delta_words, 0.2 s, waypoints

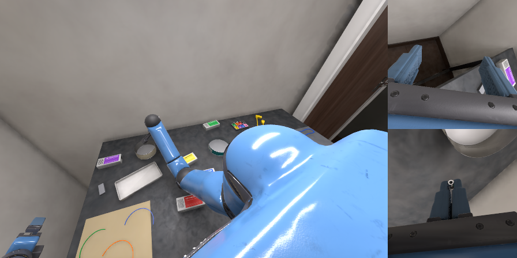R -217 603 588, -5 93 37, -88 -22 42, 8. L -557 564 83, -64 58 50, 26 -45 85, 94. Base. Head -46 41. Camera 694, 0 66 75, 100 0 0

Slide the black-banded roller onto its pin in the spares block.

R right 62 up 2 away 24 tipaway 1 cw 13 tipleft 6 close 8 L right 0 B500500500 E500500
